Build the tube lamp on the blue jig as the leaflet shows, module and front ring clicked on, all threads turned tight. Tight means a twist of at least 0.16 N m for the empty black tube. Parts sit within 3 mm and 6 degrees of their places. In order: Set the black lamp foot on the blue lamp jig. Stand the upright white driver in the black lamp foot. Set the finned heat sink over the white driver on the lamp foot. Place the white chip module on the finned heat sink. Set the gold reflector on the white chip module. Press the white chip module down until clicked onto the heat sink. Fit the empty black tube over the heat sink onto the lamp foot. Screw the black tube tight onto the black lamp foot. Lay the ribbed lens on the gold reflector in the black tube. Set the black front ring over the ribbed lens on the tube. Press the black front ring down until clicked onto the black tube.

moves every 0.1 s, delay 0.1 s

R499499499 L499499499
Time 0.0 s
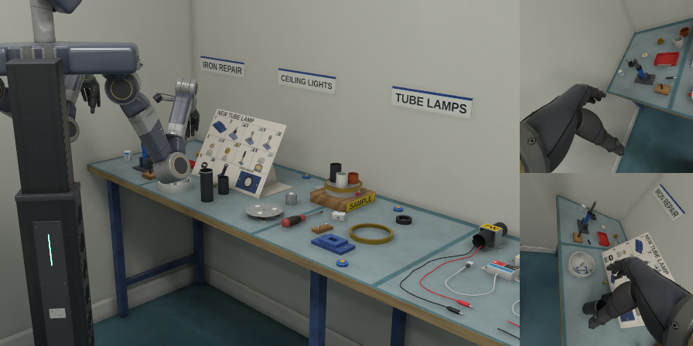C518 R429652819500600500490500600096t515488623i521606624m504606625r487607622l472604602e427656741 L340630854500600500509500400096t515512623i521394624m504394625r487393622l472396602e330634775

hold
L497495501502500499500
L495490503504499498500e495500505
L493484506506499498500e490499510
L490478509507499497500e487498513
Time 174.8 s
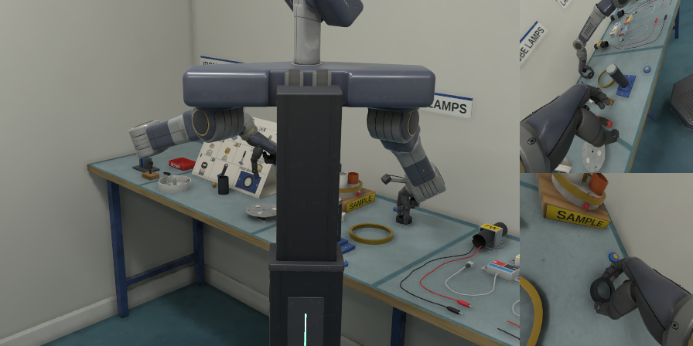C518 R623709767500600499502501600047t515516624i524578625m506578625r490540559l479540554e612642666 L505657727500600500400500495052t515487624i524419625m506420625r490460566l479461560e422614677

R487455489500498500500e511503486
R476453481500497500500r500501498
R464457473500496501500
R456463467500495501500
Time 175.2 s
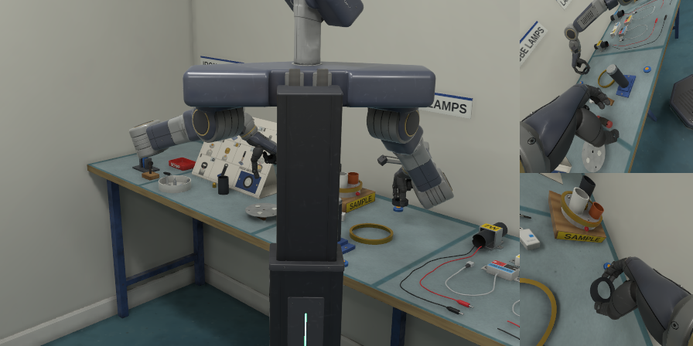C518 R616689762501600500499500600047t515516624i524578625m506578625r490542557l478541552e615645659 L505657727500600500400500495052t515487624i524419625m506420625r490460566l479461560e422614677

R452468464500494500500
R451471464499494500500
R450473463499494500500
R449475463499493501500e490509489
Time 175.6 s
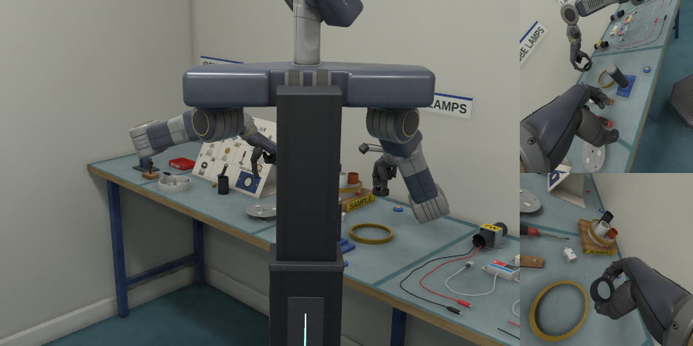C518 R595675746501600501491499600047t515516624i524578625m506578625r490542556l478541552e611652649 L505657727500600500400500495052t515487624i524419625m506420625r490460566l479461560e422614677

R448476462499493501500e491507492
R449477462499494500500e490506495
R448478462499495500500e489505499
R450481463499495501500e489504502
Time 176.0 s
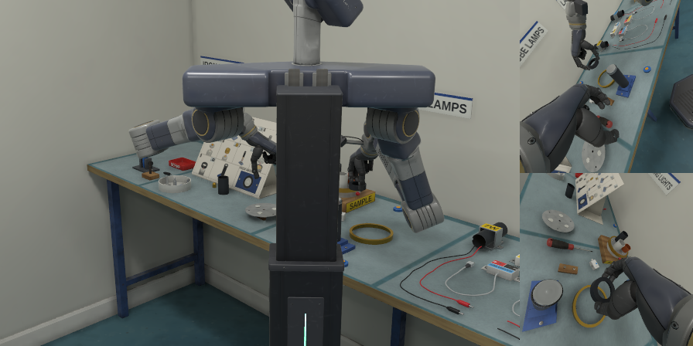C518 R576666732500600501483499598047t515516624i524578625m506578625r490542556l478541552e606656645 L505657727500600500400500495052t515487624i524419625m506420625r490460566l479461560e422614677

R458489469e490504501
R468499477500498500500
R482510487500498500500
R494517494
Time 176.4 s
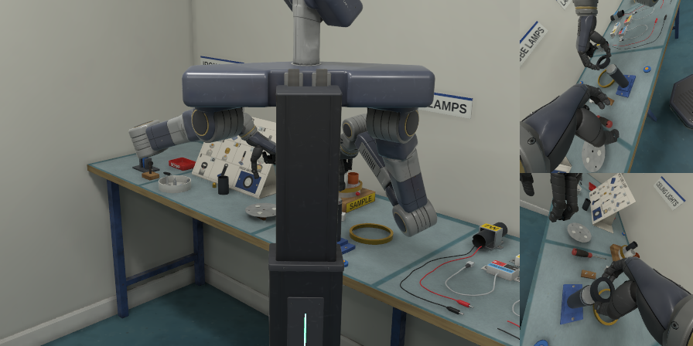C518 R557662718500600501477499597047t515516624i524578625m506578625r490542556l478541552e601658644 L504657727500600500400500495052t515487624i524419625m506420625r490460566l479461560e422614677

R499512498
hold
hold
hold
hold
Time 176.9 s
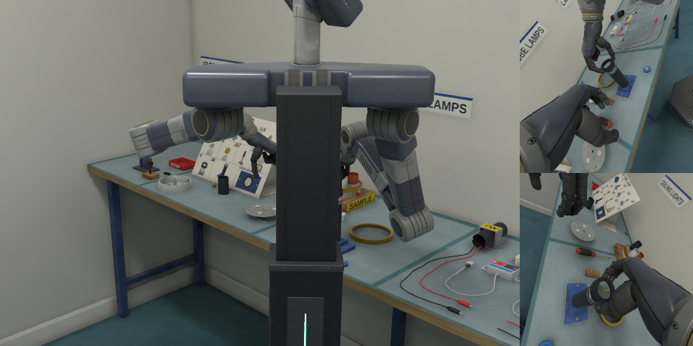C518 R556666718500600500477500597047t515516624i524578625m506578625r490542556l478541552e598660639 L504657727500600500400500495052t515487624i524419625m506420625r490460566l479461560e422614677

hold
R502500499
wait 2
Ri498485497r499501499l500501499
hold
R500500498
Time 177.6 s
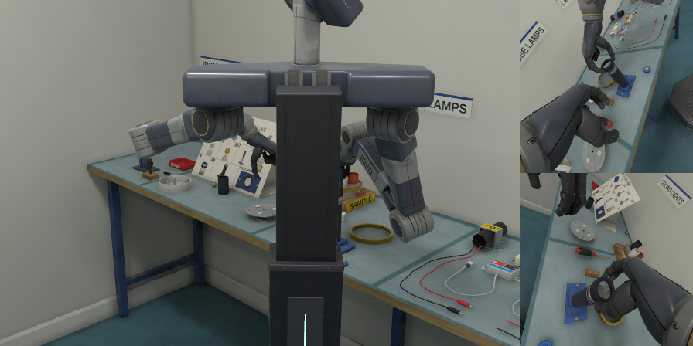C518 R556666718500600500477500597047t515516624i524578625m506578625r490542556l478542551e597660639 L504657727500600500400500495052t515487624i524419625m506420625r490460566l479461560e422614677

R500502498
R500504498
R500505498
R500505498
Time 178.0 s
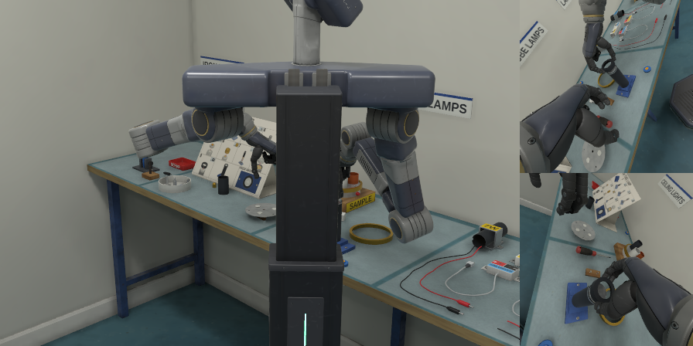C518 R556667717500600500477500597047t515515624i524577625m506578625r490543555l478542551e597660637 L504657727500600500400500495052t515487624i524419625m506420625r490460566l479461560e422614677

R500505498
R501505498499500499500
R501505499
R500505499
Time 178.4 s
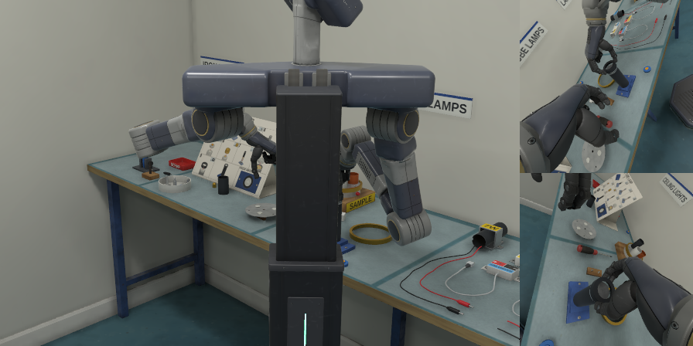C518 R556669717500600500477500597047t515515624i524577625m506578625r490543555l478542551e595661635 L504657727500600500400500495052t515487624i524419625m506420625r490460566l479461560e422614677

R500505499
R500505498
R500505498
R500504499
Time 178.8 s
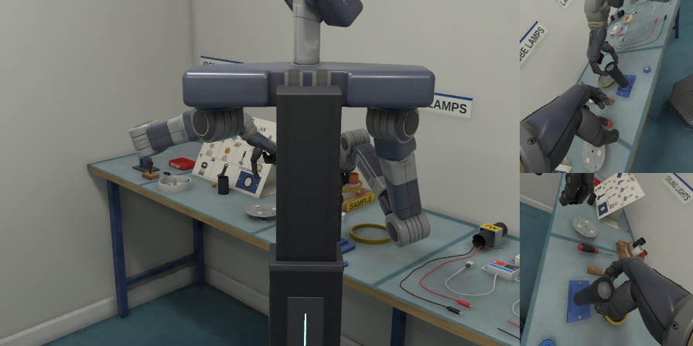C518 R556672717500600499477501597047t515516624i524577625m506578625r490543555l478542551e594662634 L504657727500600500400500495052t515487624i524419625m506420625r490460566l479461560e422614677

hold
R501499499500500500500
hold
R500500499
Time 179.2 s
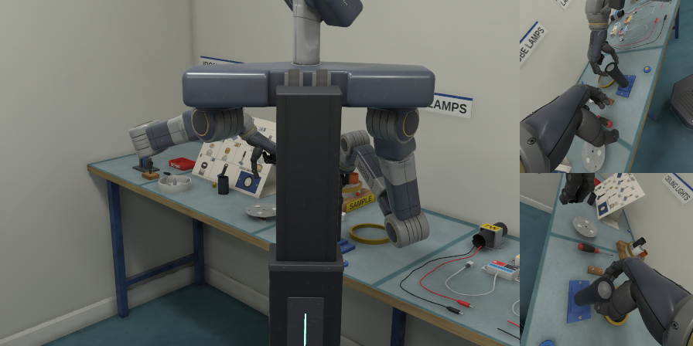C518 R556672717501600500477500597047t515516624i524577625m506578625r490543555l478542551e593662633 L504657727500600500400500495052t515487624i524419625m506420625r490460566l479461560e422614677

hold
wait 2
Rt501518497i499491499m501490498
Rt500503500i500499500m500498500
R501499498t500499500i500501500m500501500
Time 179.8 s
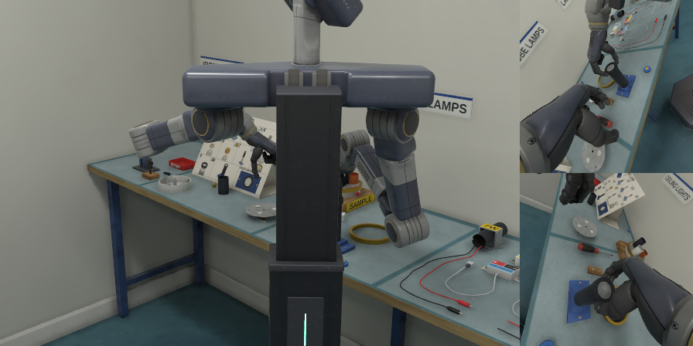C518 R556672717500600500477500597047t515515624i523577625m506578625r490543555l478542551e593662633 L504657727500600500400500495052t515487624i524419625m506420625r490460566l479461560e422614677

Rt500498500i500503500m499503500
Rt500497500i500503500m500504500
R500500499t500494500i500505500m500505500r500499502l500499501
Rt500496500m500504500l501497503
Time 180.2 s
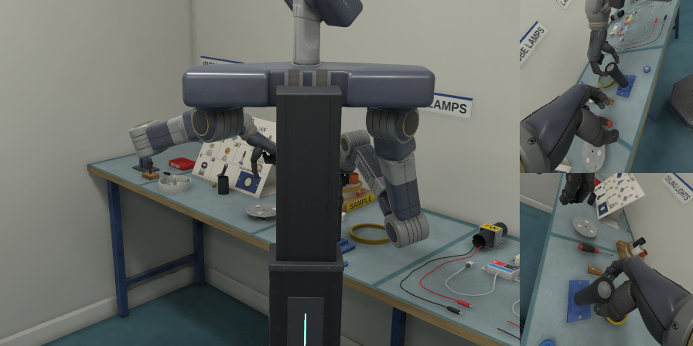C518 R556672717500600500477500597053t515513624i524581625m506581625r490543555l478542551e593662633 L504657727500600500400500495052t515487624i524419625m506420625r490460566l479461560e422614677

Rt500498500i500502500m500501500r500500505l501497504
R500495499t500498500i500503500m500502500r500499504l500499504
R500486499r500499507l500500503
R498481499502497502500
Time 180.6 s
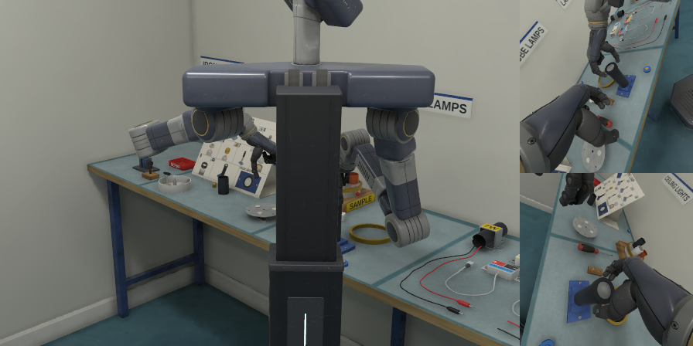C518 R556671717500600500477500597062t515508624i524585625m506585625r490541560l478540555e594662634 L504657727500600500400500495052t515487624i524419625m506420625r490460566l479461560e422614677

R495485498508490505500r500499505l501500502
R494490497513485507500r500500502
R492492496515482508500l501500502
R491493496516481509500
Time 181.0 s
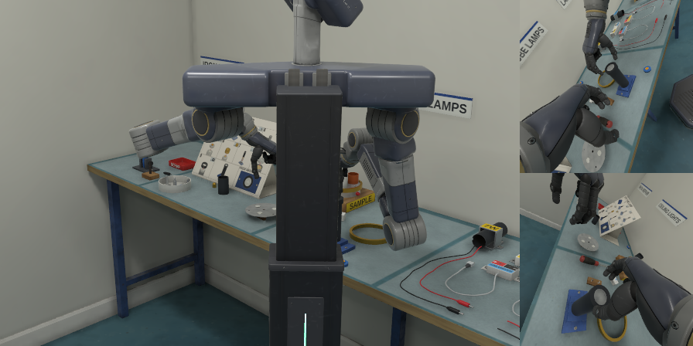C518 R553665717491599512462485591064t515507624i524586625m506586625r490540566l478540557e591663630 L505657727500600500400500495052t515487624i524419625m506420625r490460566l479461560e422614677

R491494497516482509500l500500502
R492495499516483508500
R493496499514484507500
R496496499510488505500
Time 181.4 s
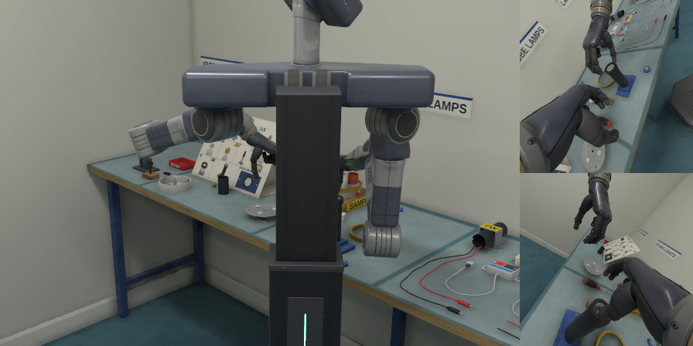C518 R549662717473591530443459572064t515507624i524586625m506586625r490540566l478540559e575663618 L504657727500600500400500495052t515487624i524419625m506420625r490460566l479461560e422614677

R498497498505494502500
hold
hold
R500500499
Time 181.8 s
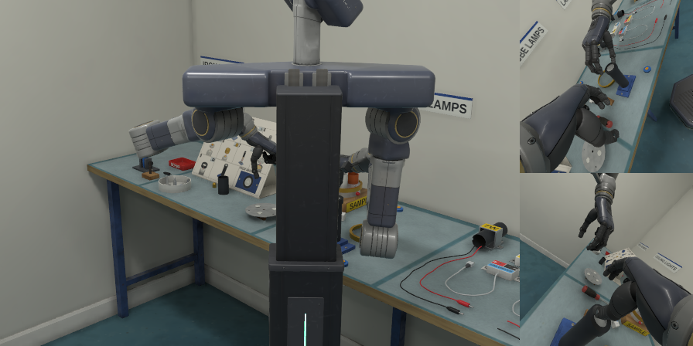C518 R547661717468588534439453564064t515507624i524586625m506586625r490540566l478540559e573663618 L505657727500600500400500495052t515487624i524419625m506420625r490460566l479461560e422614677

Rt502501500i500502500
Rt525515500i501515498m500508501r500500502l501499501
Rt549539490i502531492m500526501r499502525l500499511
Rt553562472i503547478m499548491r496537552l494515537
Rt528573456i502537479m499552481r491590539l486555541
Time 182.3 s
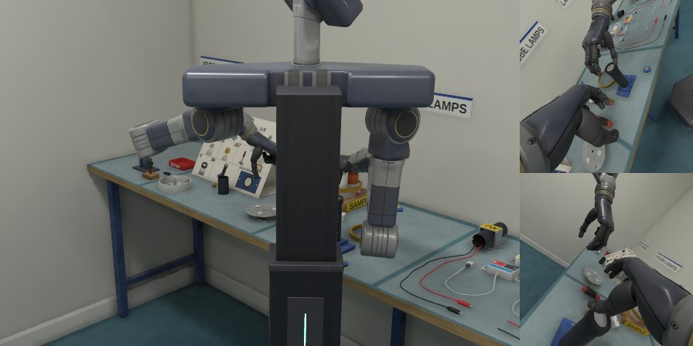C518 R547661717468588534439453564064t528514625i524595625m506590626r490540567l479539560e573663618 L504657727500600500400500495052t515487624i524419625m506420625r490460566l479461560e422614677

Rt496563458i501522484m499540478r494597510l479579517
Rt485538473i500509492l485565494
Rt486517489i500507493m499509491l495531485
Rt492506498r500510491l501509493
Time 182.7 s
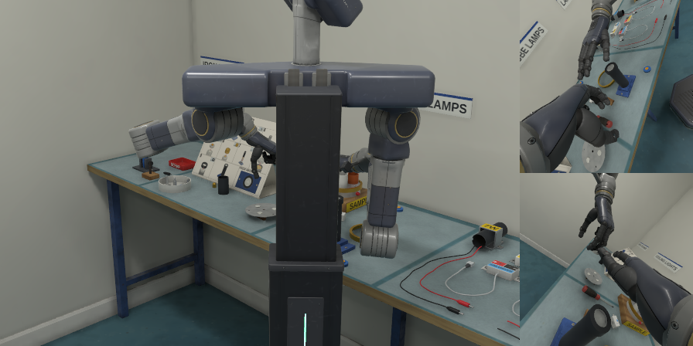C518 R547661717468588534439453564035t568594580i527638603m505649607r482629611l462601601e573663618 L504657727500600500400500495052t515487624i524419625m506420625r490460566l479461560e422614677

R501506499t495502500m500500499r499506494l501506493
R501521499501500501500t497501500m500499500
R500535499r500501498
R500543499m500504495e475494492
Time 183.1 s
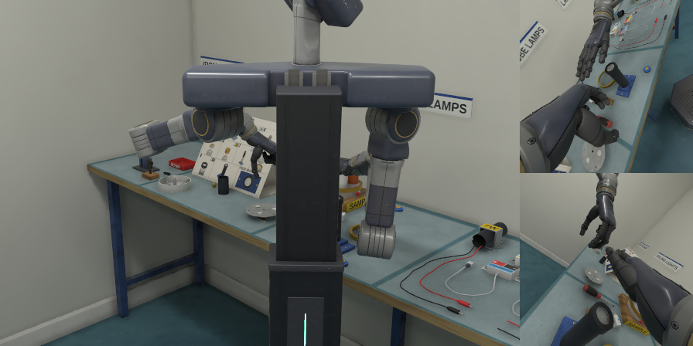C518 R548665717467588534439453564028t556604575i527644597m504650607r482644598l461621587e569663616 L505657727500600500400500495052t515487624i524419625m506420625r490460566l479461560e422614677

R500544499m500505494e481495495
R500539499e489497497
R500531499e495499499
R501520499
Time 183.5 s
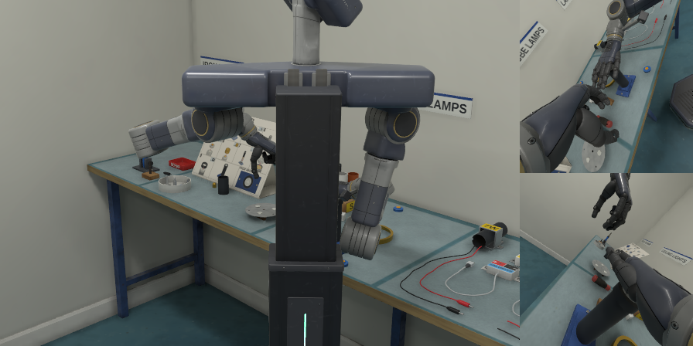C518 R547682717467588534439452564028t555604574i527644597m504650606r482645597l461622585e560661613 L504657727500600500400500495052t515487624i524419625m506420625r490460566l479461560e422614677

R501513499m500499500
R500509499m500503496
R500510498
R500514499
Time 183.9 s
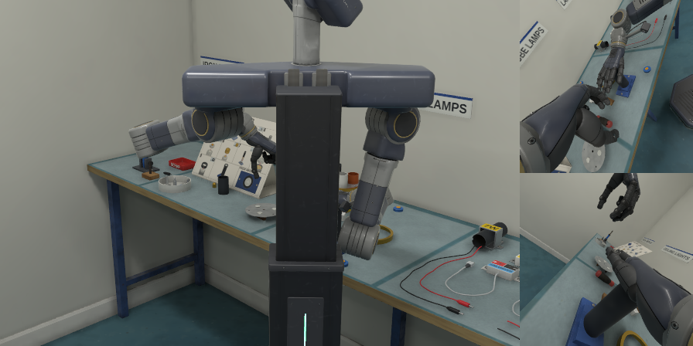C518 R547690717467588535439452563027t555604574i527644597m504648608r482645597l461622585e559660613 L504656727500600500400500495052t515487624i524419625m506420625r490460566l479461560e422614677

R500516499
R499516499
R499516499m500499500
Rm500503496
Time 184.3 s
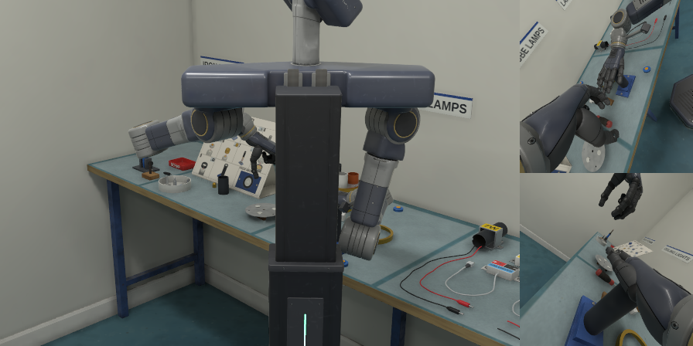C518 R548691717470588535438453563028t555604574i527644597m504650606r482645597l461622585e560660613 L504657727500600500400500495052t515487624i524419625m506420625r490460566l479461560e422614677

hold
hold
R501497499500499502500
R505479500501499501500
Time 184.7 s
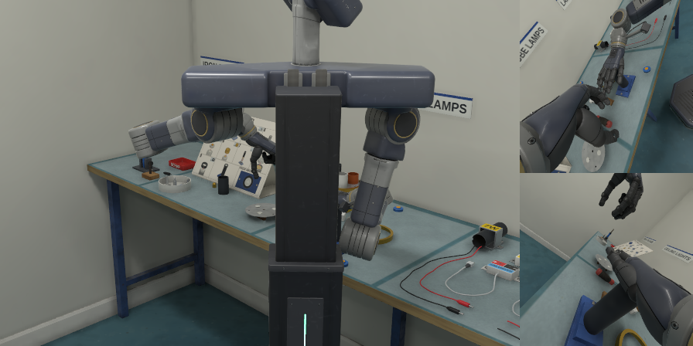C518 R548691717470589535438454564028t555604574i527644597m504650607r482645597l461622585e560661613 L504657727500600500400500495052t515487624i524419625m506420625r490460566l479461560e422614677

R516469505502500502500
R528470506
R540472507
R547471509
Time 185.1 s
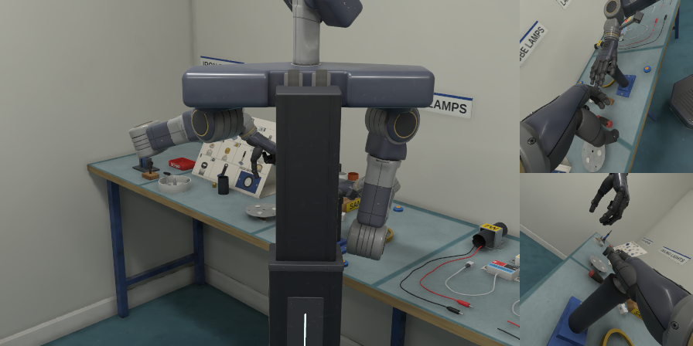C518 R553682719470589535437454563028t556604574i527644597m504650606r482645597l461622585e567663616 L504657727500600500400500495052t515487624i524419625m506420625r490460566l479461560e422614677

R549472511
R545475511
R536480508e541495514
R525486505
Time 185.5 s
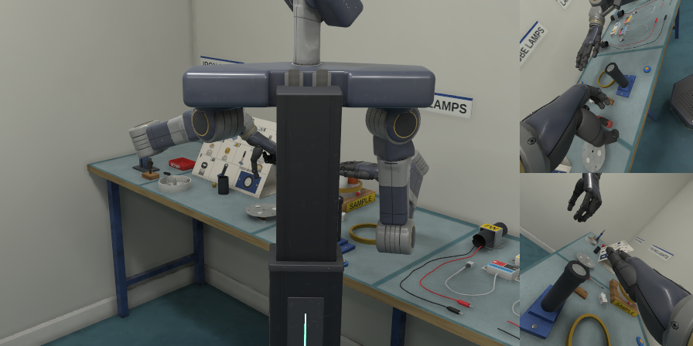C518 R575669724469588535438453563028t556604574i527644597m504650606r482645597l461622585e587663625 L505657727500600500400500495052t515487624i524419625m506420625r490460566l479461560e422614677

R513492502
R503497500
hold
hold
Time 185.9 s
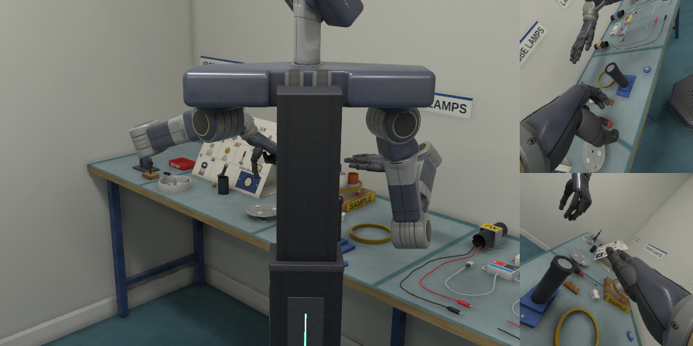C518 R582665726469588535438453563028t556604574i527644597m504650606r482645597l461622585e595662627 L505657727500600500400500495052t515487624i524419625m506420625r490460566l479461560e422614677

hold
hold
hold
hold
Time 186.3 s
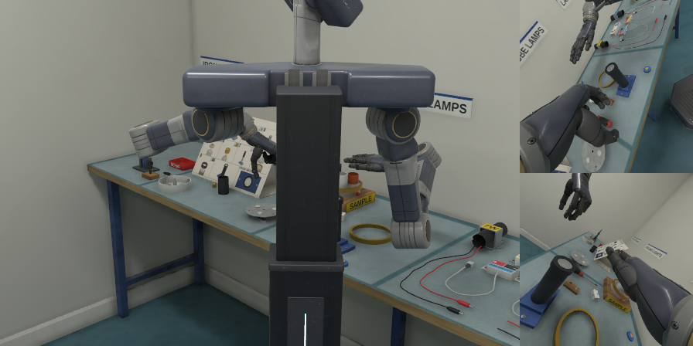C518 R582665726469588535438453563028t556604574i527644597m504650606r482645597l461622585e595662627 L505657727500600500400500495052t515487624i524419625m506420625r490460566l479461560e422614677

hold
hold
hold
hold
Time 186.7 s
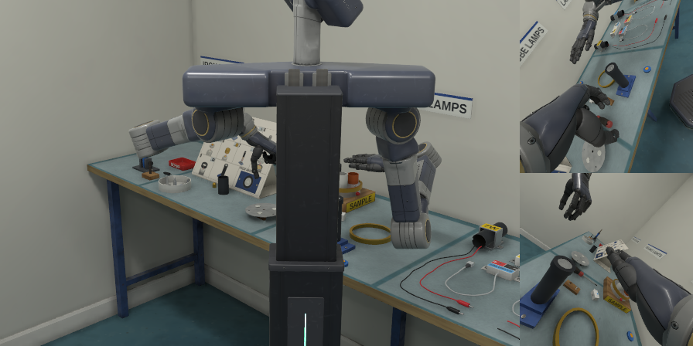C518 R582665726469588535438453563028t556604574i527644597m504650606r482645597l461622585e595662627 L505657727500600500400500495052t515487624i524419625m506420625r490460566l479461560e422614677

done
